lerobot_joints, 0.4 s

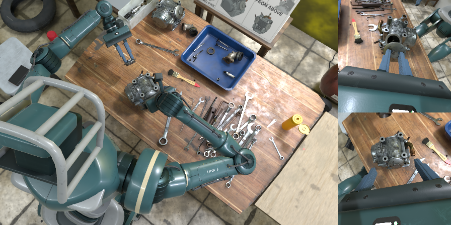R joints 54 55 -49 141 69 -80 -153, 367 -114 158, 38 44 -81, 76 -65 0, 97. L joints 71 16 -62 47 117 -105 85, 504 50 124, -55 -63 -55, -76 65 1, 21. Torso joints 225. Base. Camera 18 -276 1098, 30 8 -95, 31 -95 2
{"right_j1.pos": 53.5, "right_j2.pos": 55.3, "right_j3.pos": -48.5, "right_j4.pos": 141.3, "right_j5.pos": 68.9, "right_j6.pos": -79.9, "right_j7.pos": -153.4, "right_grip.pos": 88, "left_j1.pos": 70.9, "left_j2.pos": 15.6, "left_j3.pos": -61.5, "left_j4.pos": 46.7, "left_j5.pos": 117.5, "left_j6.pos": -104.6, "left_j7.pos": 85.0, "left_grip.pos": 19, "t1.pos": 225.3, "forward.pos": 0.0, "left.pos": 0.0, "turn_left.pos": 0.0}

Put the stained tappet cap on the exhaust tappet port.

{"right_j1.pos": 49.5, "right_j2.pos": 49.8, "right_j3.pos": -55.0, "right_j4.pos": 136.8, "right_j5.pos": 57.8, "right_j6.pos": -77.7, "right_j7.pos": -152.3, "right_grip.pos": 88, "left_j1.pos": 70.9, "left_j2.pos": 15.6, "left_j3.pos": -61.5, "left_j4.pos": 46.8, "left_j5.pos": 117.5, "left_j6.pos": -104.6, "left_j7.pos": 85.1, "left_grip.pos": 10, "t1.pos": 225.3, "forward.pos": 0.0, "left.pos": 0.0, "turn_left.pos": 0.0}
